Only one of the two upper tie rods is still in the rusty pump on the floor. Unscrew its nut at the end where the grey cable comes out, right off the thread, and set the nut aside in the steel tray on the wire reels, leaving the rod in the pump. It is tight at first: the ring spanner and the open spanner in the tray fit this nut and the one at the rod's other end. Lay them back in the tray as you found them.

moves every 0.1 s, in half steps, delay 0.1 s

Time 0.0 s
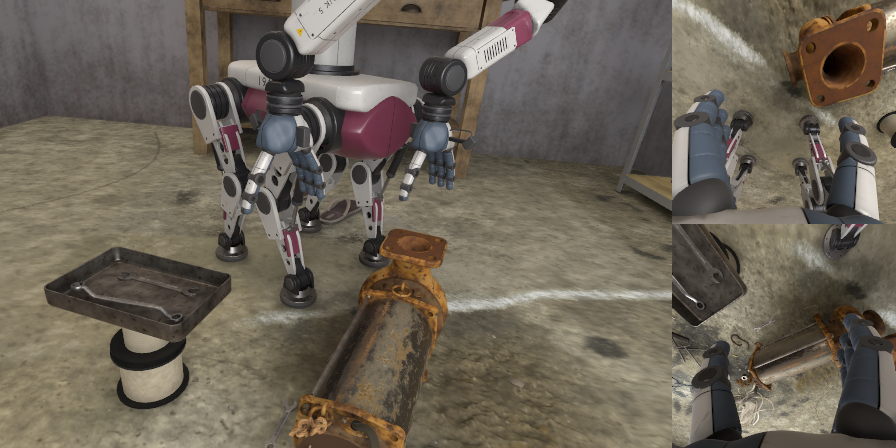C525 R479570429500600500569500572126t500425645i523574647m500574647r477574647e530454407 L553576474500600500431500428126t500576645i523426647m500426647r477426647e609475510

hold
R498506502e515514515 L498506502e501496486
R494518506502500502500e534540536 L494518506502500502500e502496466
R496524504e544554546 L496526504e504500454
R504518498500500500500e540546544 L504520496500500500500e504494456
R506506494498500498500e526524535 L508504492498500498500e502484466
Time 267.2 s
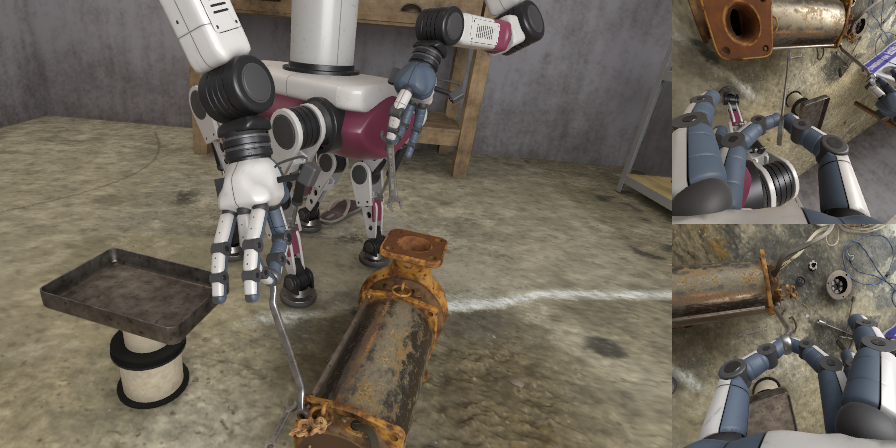C525 R485573369519594470459480411000t500495642i523578645m500506646r477578645e443446392 L530547458467587463466453419000t500506643i523422645m500490646r477423645e607493533

R561488475514498537500
R565492473514498539500
R565496473514500539500
R567502473514500539500
R567506473512500539500
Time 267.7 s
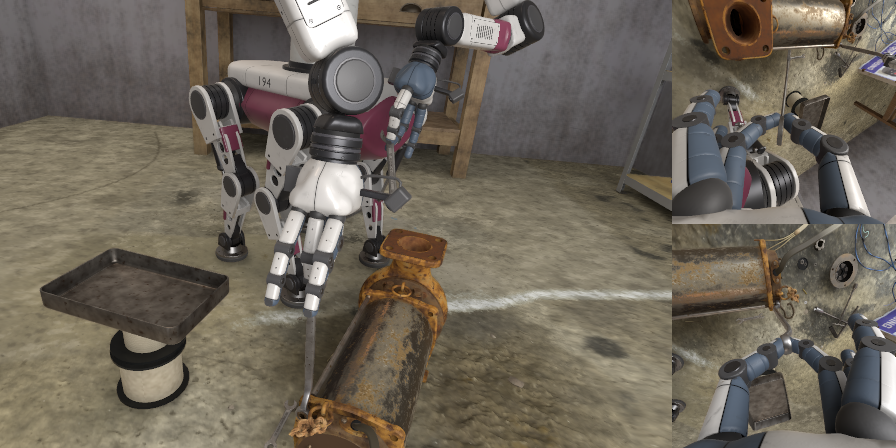C525 R500571363491598482466480408000t500496642i523578645m500506646r477578645e465444383 L530547458467587463466453419000t500506643i523422645m500490646r477423645e607493533

R561510477510500537500
R553510482511500531500
R532514492507500518500
R510518500
R482510507496500494500
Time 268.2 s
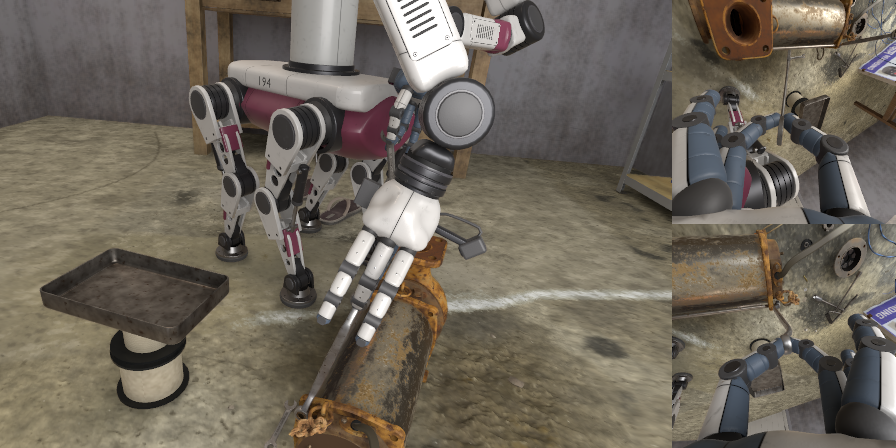C525 R512574358467594490471480406000t500496642i523578645m500506646r477578645e492452385 L530547458467587463466453419000t500506643i523422645m500490646r477423645e607493533

R457504512493500482500
R439502519489500471500
R431504525488500465500e388468487
R427508527488500463500e378482500
R427514529490500461500e375496514
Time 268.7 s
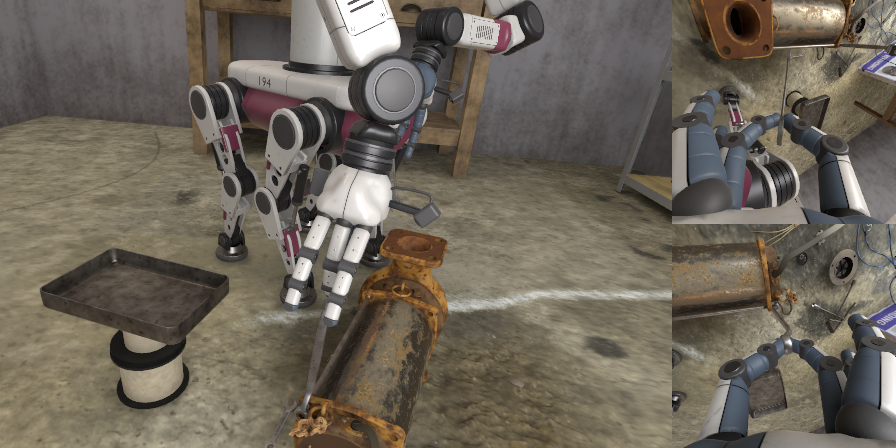C525 R500572363490598480467478408000t500496641i523578645m500506646r477578645e471444382 L530547458467587463466453419000t500506643i523422645m500490646r477423645e607493533

R429520529490500461500e379508528
R431524527488502461500
R435530525488502463500
R441532521490500465500
R449534518492498468500
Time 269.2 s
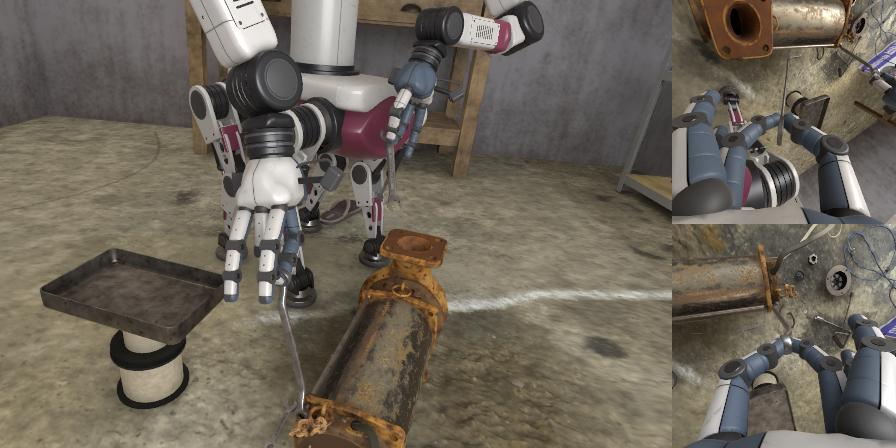C525 R485574369518594470460479411000t500496641i523578645m500506646r477578645e446446390 L530547458467587463466453419000t500506643i523422645m500490646r477423645e607493533

R455534516491498470500
R461536516491500472500
R461538514491500472500
R463540514491500472500
R463544514491500472500
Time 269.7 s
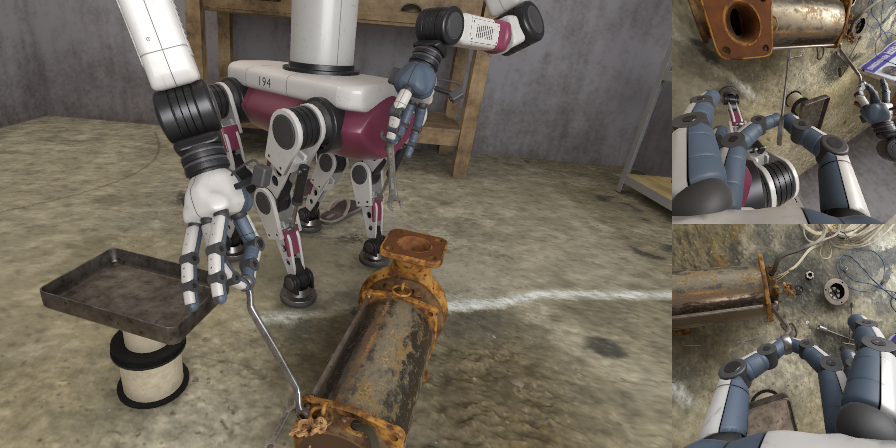C525 R471580373542582461455482413000t500496641i523578645m500506646r477578645e430455405 L530547458467587463466453419000t500506643i523422645m500490646r477423645e607493533

R465548516490500467500
R465554516488500465500
R469554517490500465500
R477550515491500470500
R492534510495500482500
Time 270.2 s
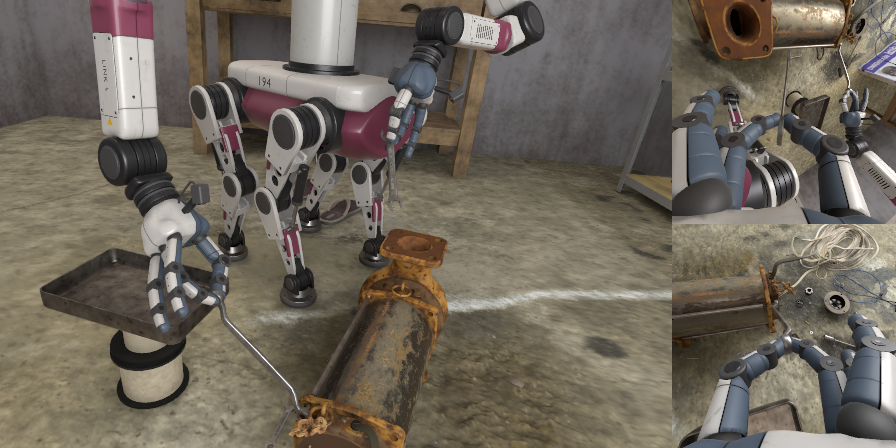C525 R461590377563562454450487414000t500496641i523578645m500506646r477578645e436477418 L530547458467587463466453419000t500506643i523422645m500490646r477423645e607493533

hold
hold
hold
R506502502
R502496502502500500500
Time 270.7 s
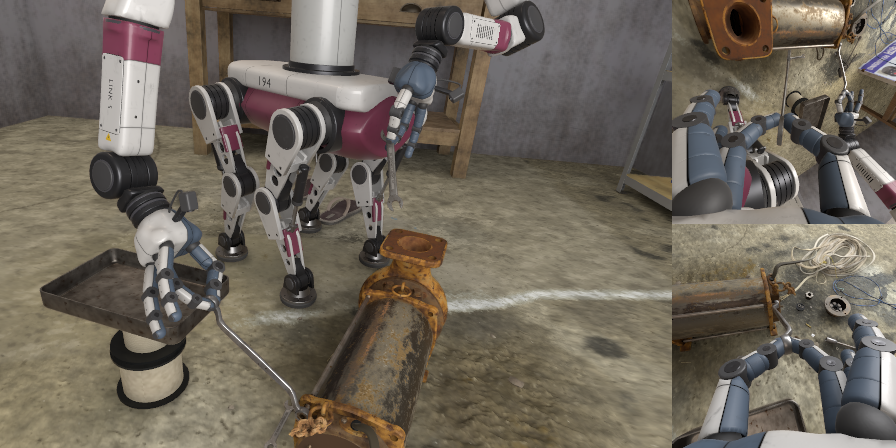C525 R460591378565559453450487415000t500496641i523578645m500506646r477578645e437480421 L530547458467587463466453419000t500506643i523422645m500490646r477423645e607493533

R510482496506500510500
R525468489509500522500
R539456486513500531500
R547452484514500533500
R547458486512498533500
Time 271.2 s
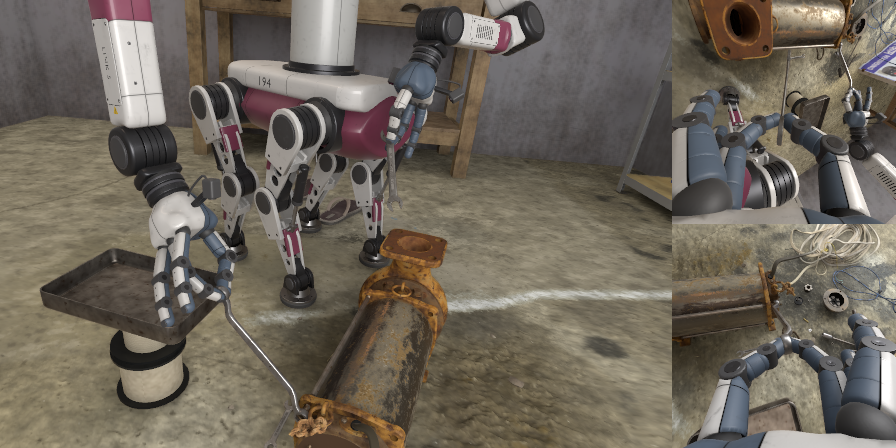C525 R466585375553572456451484414000t500496641i523578645m500506646r477578645e432466411 L530547458467587463466453419000t500506643i523422645m500490646r477423645e607493533

R545464486511498529500
R545470486511498527500
R545474486511498525500
R545476488511498525500
R543478486511500525500
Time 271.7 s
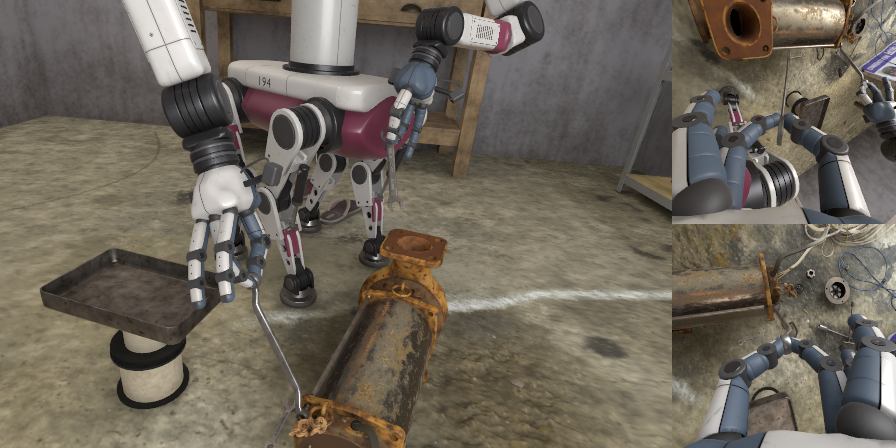C525 R478576371532588465457481412000t500496642i523578645m500506646r477578645e433450399 L530547458468587463466453419000t500506643i523422645m500490646r477423645e607493533

R545482482511500529500
R549484480511500531500
R555486479512500533500e586482450
R561488477514500537500e602486451
R565492473514500539500
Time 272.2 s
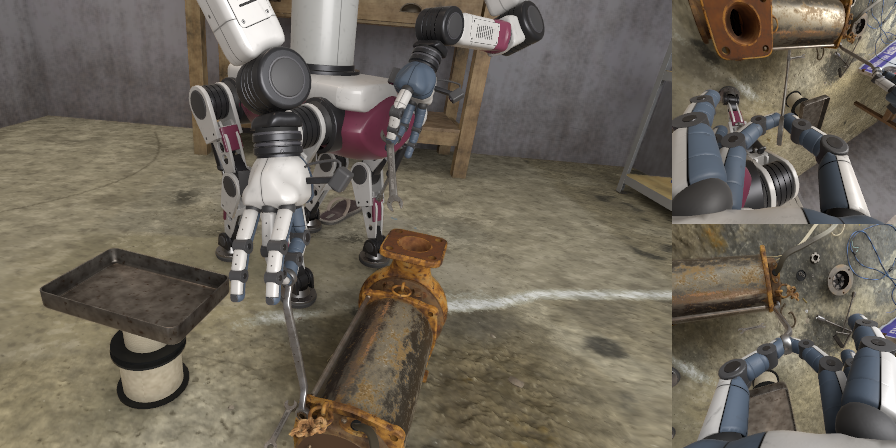C525 R492572366507597475462479410000t500496642i523578645m500506646r477578645e452445387 L530547458467587463466453419000t500506643i523422645m500490646r477423645e607493533

R565496473514500539500
R567502473514500539500 Lt500474483m500543466
R567506473512500539500
R561510477512500535500
R553510482511500531500
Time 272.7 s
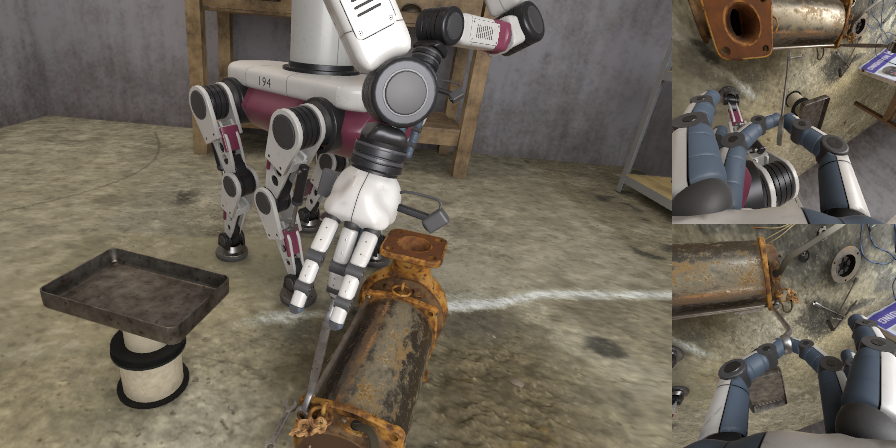C525 R508572359475596487469480407000t500496642i523578645m500506646r477578645e483449383 L530547458467587463466453419000t500506643i523422645m500490646r477423645e607493533

R534514494507500520500
R510518500502500508500
R480510507496500494500
R457504514493500482500
R439502519489500471500
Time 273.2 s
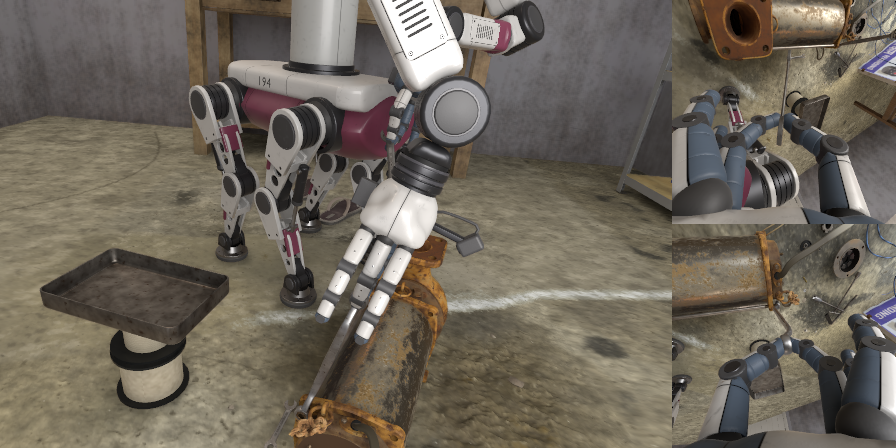C525 R509573359472595488470479407000t500496641i523578645m500506646r477578645e487450384 L530547458467587463466453419000t500506643i523422645m500490646r477423645e607493533

R431504523488500465500e386470491
R427508527488500463500e378482504
R427514529488500461500e377494518
R427520529488500461500e382506531
R431524527488500461500e388516541
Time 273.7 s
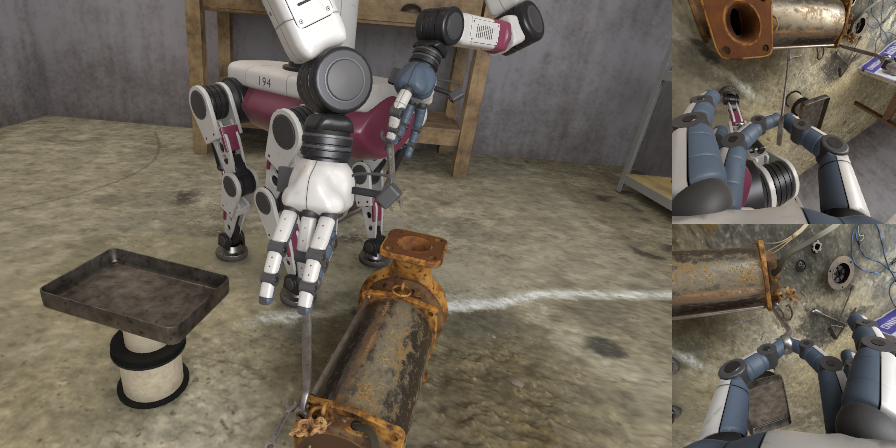C525 R495572365500597477464478409000t500496641i523578645m500506646r477578645e462445384 L530547458467587463466453419000t500506643i523422645m500490646r477423645e607493533

R437528525490500463500
R443532521492500466500
R451532518492500468500
R457534516491500470500
R461534514491500472500
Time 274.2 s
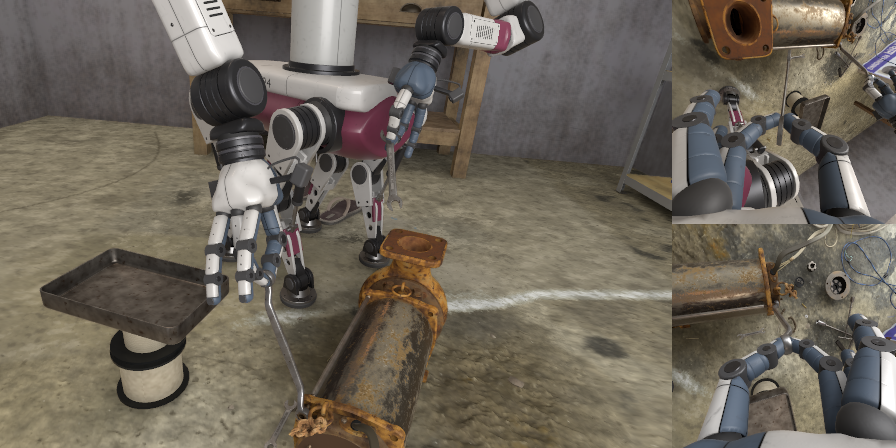C525 R480575370528590466458480412000t500496641i523578645m500506646r477578645e438448395 L530547458467587463466453419000t500506643i523422645m500490646r477423645e607493533

R463536514491500474500
R463538514491500474500
R465540514491500472500e498552534
R465546514491500470500e512564533
R465552516490500465500
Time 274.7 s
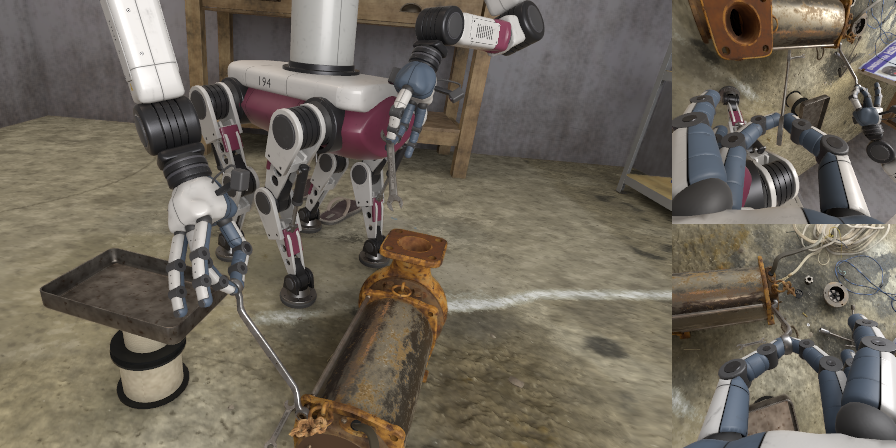C525 R469582374548578459453482413000t500496641i523578645m500506646r477578645e430458407 L530547458467587463466453419000t500506643i523422645m500490646r477423645e607493533

R467556516490500465500
R473552513489500469500
R488538509493500480500
R504520506498500490500
hold
